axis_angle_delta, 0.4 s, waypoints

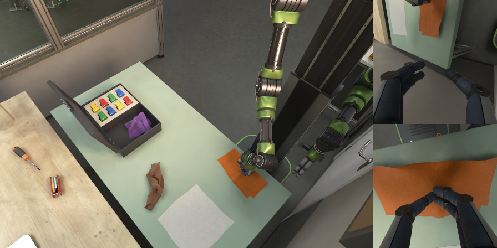R 428 38 880, 0 1 -100, 9 100 1, 0, tips 0 -5 145, 12 5 146, -12 5 146. L 286 232 977, 67 0 -74, -74 1 -67, 40, tips 0 29 145, 12 -28 147, -12 -28 147. Base. Camera 1026 183 2084, -40 -39 -83, -73 68 3

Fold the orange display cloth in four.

right position: -0.2 -0.5 0.3; rotation: -0.86 0.51 -0.01 0.1; gripper: 5.1; thumb: 0.0 -2.9 0.0; index: 0.0 2.9 0.0; middle: 0.0 2.9 0.0
left position: 0.0 0.0 0.0; thumb: 0.0 0.0 0.0; index: 0.0 0.0 0.0; middle: 0.0 0.0 0.0
base: 0.0 0.0 0.0
